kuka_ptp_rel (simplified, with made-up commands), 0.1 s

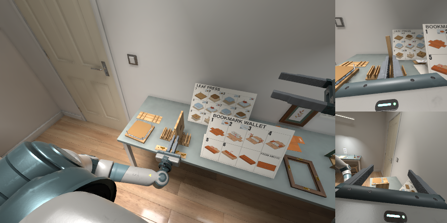R joints 47 16 -7 97 -83 83 -38, 658 -60 575, 11 99 -10, 99 -11 1, 128. L joints 10 37 -65 101 -69 -74 -64, 567 267 130, 97 22 -2, 22 -96 14, 11. Torso joints 904. Base. Camera 125 45 833, 60 39 -70, 54 -84 0

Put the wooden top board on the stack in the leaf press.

L: PTP_REL {A1 -0.94, A2 1.65, A3 0.58, A4 0.16, A5 -0.83, A6 1.03, A7 5.77}
L: GRIP(0.0)
